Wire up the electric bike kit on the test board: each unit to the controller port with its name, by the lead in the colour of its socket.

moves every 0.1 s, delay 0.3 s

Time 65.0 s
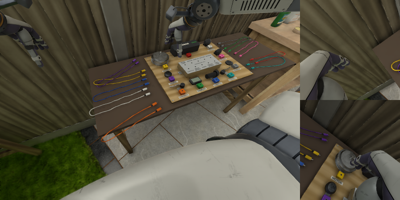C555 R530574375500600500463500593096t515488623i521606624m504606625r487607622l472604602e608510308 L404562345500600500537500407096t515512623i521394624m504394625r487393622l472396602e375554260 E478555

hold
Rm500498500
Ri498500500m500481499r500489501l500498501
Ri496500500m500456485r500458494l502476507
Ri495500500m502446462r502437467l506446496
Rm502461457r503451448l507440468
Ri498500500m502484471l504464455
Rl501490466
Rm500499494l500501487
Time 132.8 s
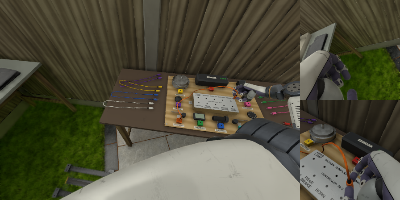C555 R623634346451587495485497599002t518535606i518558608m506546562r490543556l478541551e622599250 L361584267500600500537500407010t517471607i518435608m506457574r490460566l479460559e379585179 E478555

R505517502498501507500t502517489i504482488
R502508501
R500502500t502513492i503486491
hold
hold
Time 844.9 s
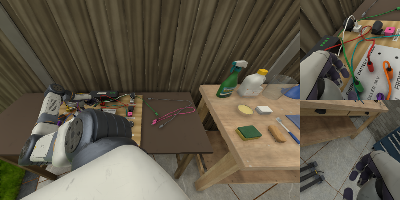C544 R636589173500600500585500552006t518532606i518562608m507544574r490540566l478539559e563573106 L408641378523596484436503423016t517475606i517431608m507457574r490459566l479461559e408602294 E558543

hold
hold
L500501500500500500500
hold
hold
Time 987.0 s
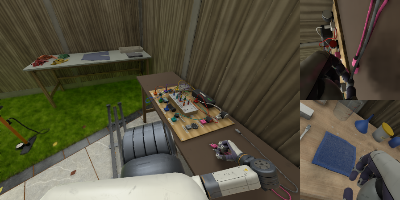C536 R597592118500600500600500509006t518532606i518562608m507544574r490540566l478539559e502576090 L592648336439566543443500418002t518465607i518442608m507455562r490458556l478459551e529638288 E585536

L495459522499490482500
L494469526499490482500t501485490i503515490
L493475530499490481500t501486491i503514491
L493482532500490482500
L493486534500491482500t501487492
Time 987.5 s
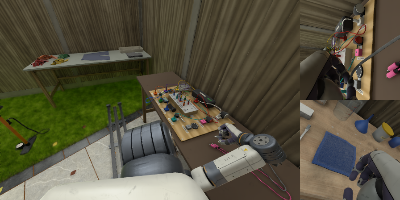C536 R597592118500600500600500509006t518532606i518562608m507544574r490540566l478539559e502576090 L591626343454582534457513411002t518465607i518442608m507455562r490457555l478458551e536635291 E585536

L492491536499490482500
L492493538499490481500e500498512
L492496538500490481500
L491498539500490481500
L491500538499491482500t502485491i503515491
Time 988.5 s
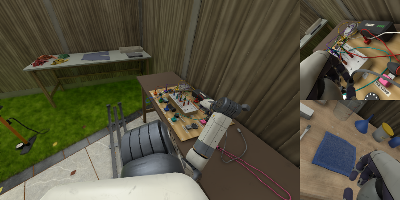C536 R597592118500600500600500509006t518532606i518562608m507544574r490540566l478539559e502576090 L585617378504597523502523403002t518465606i519442608m507455562r490457555l478458551e539632301 E585536

L491508539499490481500t503483490i504516489
L492510538500490481500t503480488i504519487
L493513537500490482500t504478485i505521484
L493517535499490482500t505475482i506523481
L493523532499490482500t505473480i506525479
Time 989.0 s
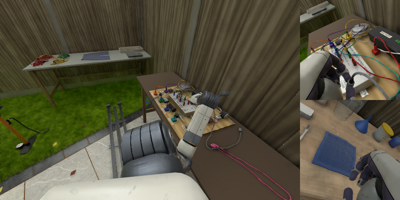C536 R597592118500600500600500509006t518532606i518562608m507544574r490540566l478539559e502576090 L582620397531592524525517405002t517465606i518442609m507455562r490457555l478458551e534632311 E585536

L494527527500491482500t505472479i507526478
L496526519500492485500
L497521513500494489500
L499512507
Lt504475482i506524481
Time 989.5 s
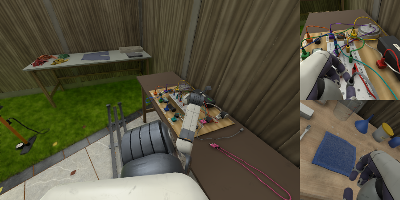C536 R597592118500600500600500509006t518532606i518562608m507544574r490540566l478539559e502576090 L580629414553579530543504410002t517465607i518442609m507455562r490457555l478458551e534631311 E585536

Lt503479485i505521484m500499498r500499498l500499499
Lt502483488i504517488
Lt501486491i503514491r500499499
L504503502501500499500m500501501
L510509506502500497500r500500501l501501501
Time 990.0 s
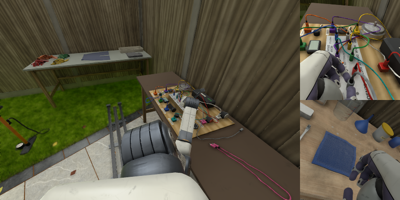C536 R597592118500600500600500509006t518532606i518562608m507544574r490540566l478539559e502576090 L579634418559574532548500412002t518465607i518442609m507454562r490456555l478458550e534632309 E585536

L514513508503500497500
L512514507503500497500
L508512504
L503510501
L501508500
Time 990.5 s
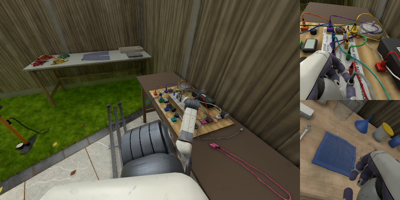C536 R597592118500600500600500509006t518532606i518562608m507544574r490540566l478539559e502576090 L583637420561572534548501412002t517465606i518442609m507455562r490456555l478458550e535632309 E585536

L500507499
L500505499
L500504499
Lt502483490i503516489m500500501r500501500
Lt502481488i504519487
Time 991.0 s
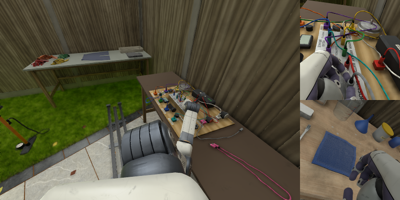C536 R597592118500600500600500509006t518532606i518562608m507544574r490540566l478539559e502576090 L585641421562570535548501412002t517465606i518442609m507455562r490456555l478458551e535632309 E585536

Lt503478485i504521484
Lt504476483i505523481
Lt504472479i506526477
L500503500
L500504499
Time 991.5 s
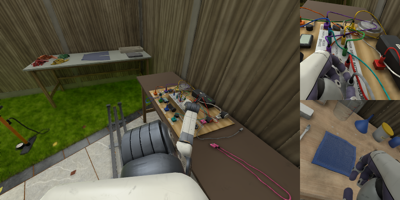C536 R597592118500600500600500509006t518532606i518562608m507544574r490540566l478539559e502576090 L585642421562570536548502412002t517465606i519442608m507455563r490457556l478458551e535632309 E585536

L500505499500498500500e499501499
L500506499499496500500
L501507499499493500500
L501508499499490500500
L501509499499488501500
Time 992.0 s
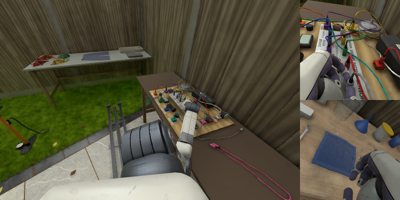C536 R597592118500600500600500509006t518532606i518562608m507544574r490540566l478539559e502576090 L585642421562570536549502413002t518465606i519442608m507455563r490457556l478458551e535632309 E585536

L501509499499488501500
L502508499499487501500
L502508499499488500500
L502508499499492500500
hold
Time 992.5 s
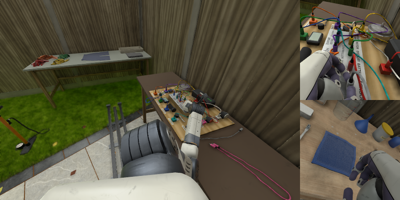C536 R597592118500600500600500509006t518532606i518562608m507544574r490540566l478539559e502576091 L584642422556569546562502422001t519465606i519442608m507455563r490457556l478458551e541630306 E585536

hold
hold
L501508501499508501500
L501508502499515501500
L501508502499520501500
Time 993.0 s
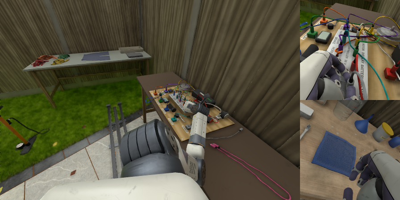C536 R597592118500600500600500509006t518532606i518562608m507544574r490540566l478539559e502576090 L585642421550569552571502429001t519465606i519442608m507455563r490457556l478458551e546628304 E585536

L501508501499519501500
L501509500500509501500
L502511499500497501500
L502512499499489501500
L503513499499487501500
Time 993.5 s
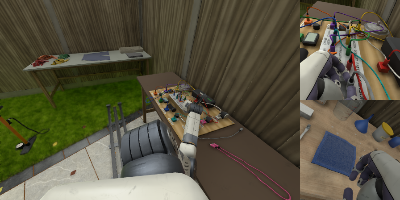C536 R597592118500600500600500509006t518532606i518562608m507544574r490540566l478539559e502576091 L585643422560569540554502416002t519465606i519442608m507455563r490457556l478458551e538631307 E585536

L503514499498486500500
L502514500498486500500
L502514500498491501500
Li506526480
hold
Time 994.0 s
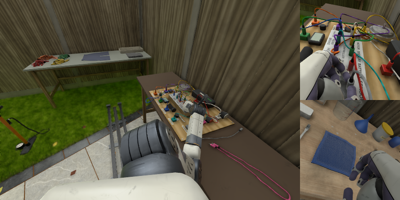C536 R597592118500600500600500509006t518532606i518562608m507544574r490540566l478539559e502576091 L585643422554569549565503424002t520465606i519441607m507455563r490457556l478458551e544629305 E585536

hold
hold
hold
hold
hold
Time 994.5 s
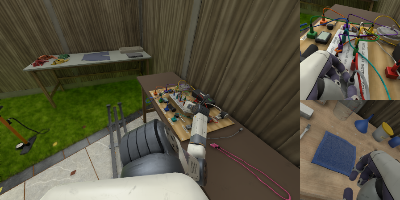C536 R597592118500600500600500509006t518532606i518562608m507544574r490540566l478539559e502576091 L585644422549570552570504429002t520465607i519442607m507455563r490457555l479458550e547627304 E585536

L501505500
L500500499
L500499500501500499500
hold
hold
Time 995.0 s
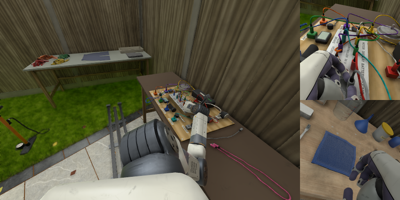C536 R597592118500600500600500509006t518532606i518562608m507544574r490540566l478539559e502576090 L585644421549571551570503429001t520465607i518442608m507455563r490457555l479458550e547627304 E585536

Lt501473478i506527478
hold
hold
L499500500
Lt501480485i504521485
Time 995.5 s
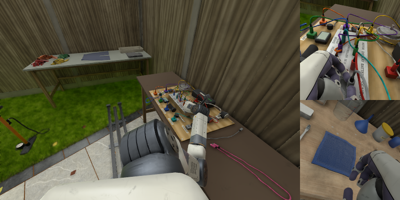C536 R597592118500600500600500509006t518532606i518562608m507544574r490540566l478539559e502576090 L584643421549570552570504429001t518464607i518441608m507455563r490457555l478458550e547627303 E585536

Lt500492496i501508496
Lt500501500i500499500
Lt500503500i500496500
Lt501505500i500494500
Lt500504500
Li500498500
hold
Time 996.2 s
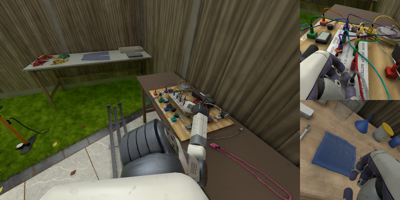C536 R597592118500600500600500509006t518532606i518562608m507544574r490540566l478539559e502576090 L584643421549570552570504429004t518466607i519440609m507455563r490457555l478458550e547627303 E585536

hold
L501500500499502501500
L501499501497504503500
L501498501495506506500
L501497501493508508500t500500499i500501499m500501505r500502504l500501504
L501498501492509509500t500499499m500501506r500501503l500501503
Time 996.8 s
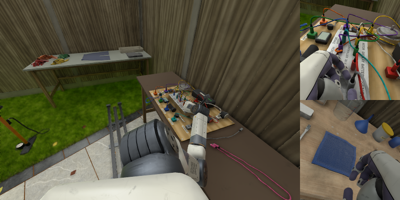C536 R597592118500600500600500509006t518532606i518562608m507544574r490540566l478539559e502576090 L584643421549570551570504428010t518470607i518436609m507455563r490457555l478458550e547627303 E585536

L500498501492510509500i499501500m500500506r500502506l501502505
L501499500493509509500i499501500m500500506r500501504l500501502
L500498501495507507500m500501505l500500502
L501499500497504504500m500500502r500500502l500500502
L500500500m499500502r500500502
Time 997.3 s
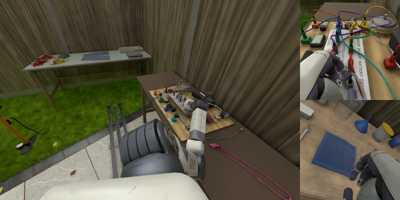C536 R597592118500600500600500509006t518532606i518562608m507544574r490540566l478539559e502576090 L584643421545581537559503419008t518469606i518437608m507456569r490459560l478460554e547626308 E585536

Lr500500502l500500502
Lr500500502l500500502
Lr500500502
hold
Ll501501501
L499501500
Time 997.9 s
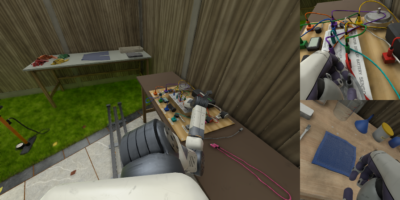C536 R597592118500600500600500509006t518532606i518562608m507544574r490540566l478539559e502576090 L584642421542586530553503416007t518469606i518437608m506457574r490460565l478460559e547625311 E585536

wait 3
L501498501
L501497501
L501497501
hold
hold
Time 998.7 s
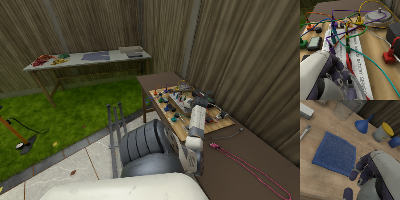C536 R597592118500600500600500509006t518532606i518562608m507544574r490540566l478539559e502576090 L584643421542586530554503416007t518469606i518437608m506457574r490460566l479461560e546625311 E585536

hold
Lt500495501i501505500
hold
Li501505500
Lt500502499i500501499
Lt501491493i502511493m500500499r500500499l500499498
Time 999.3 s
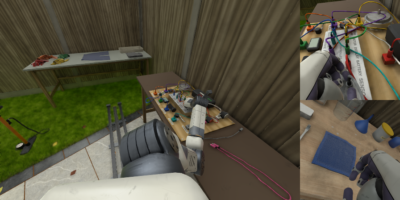C536 R597592118500600500600500509006t518532606i518562608m507544574r490540566l478539559e502576090 L585642421542586530554503416004t518467607i518440608m506457574r490460566l479461560e547624311 E585536

Lt502480486i504520485m501500497r500500497l500500497
Lt504473481i506525480l501500497
Lm500500497r500500497l501500497
Lt504472480i506527479m500500497r500500497
Li507527478m500500497l500500498
Lm500500497r499500497l500500498
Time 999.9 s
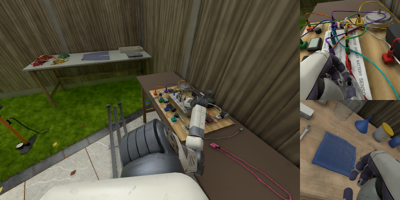C536 R597592118500600500600500509006t518532606i518562608m507544574r490540566l478539559e502576090 L584642421542586530554503416001t518465606i519442608m507456572r491460564l479461557e547624311 E585536

hold
Li507528477m500500497r500499497l500499498
hold
Lm500500497r500499498l500499498
hold
hold
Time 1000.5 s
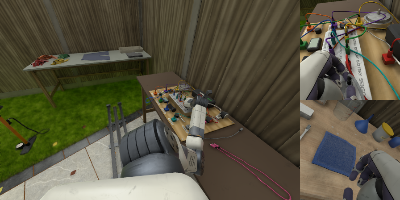C536 R597592118500600500600500509006t518532606i518562608m507544574r490540566l478539559e502576090 L585642421542586530553503416001t518464606i518441608m506456566r490460558l479460553e547624311 E585536

L499501501499500499500m500499499r500499499l500499499
L499502502498500499500
L499503501497498499500
L500504501498496499500r499498499
L500506500498493499500
L500508500499491499500
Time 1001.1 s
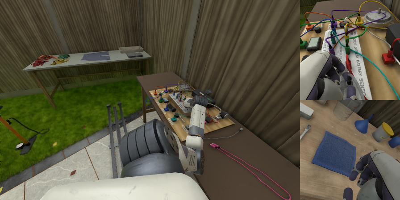C536 R597592118500600500600500509006t518532606i518562608m507544574r490540566l478539559e502576090 L584642421543586528554501416001t518464606i518441608m506455563r490458556l478458551e547624312 E585536

L501509500499489500500
L501510500499487500500
L501510500499487500500
L501509500499488500500
L501509500499492500500
